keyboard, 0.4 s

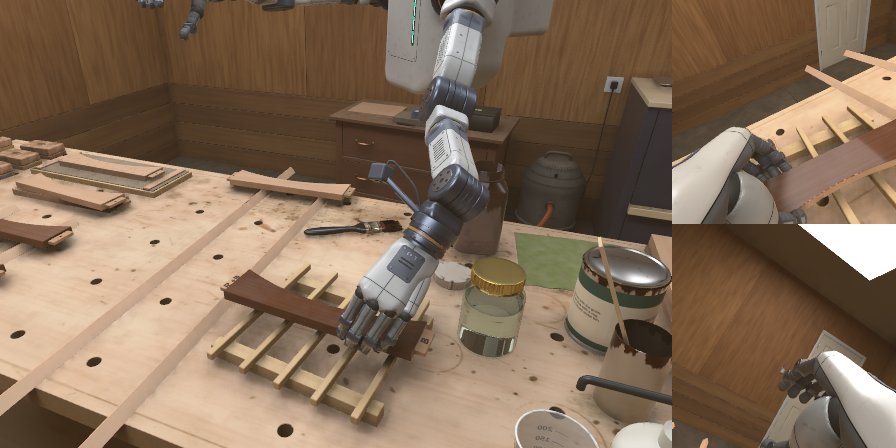R -265 65 839, -21 67 -71, -33 -73 -59, 54, tips 15 12 124, 21 81 125, 4 81 126, -12 82 122, -27 84 109. L 28 426 517, -35 92 17, 49 3 87, 39, tips 15 -18 124, 20 -72 126, 4 -71 125, -13 -71 122, -28 -69 109. Camera 491, 0 47 88, 100 0 0

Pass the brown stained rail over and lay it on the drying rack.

L> f6 x15
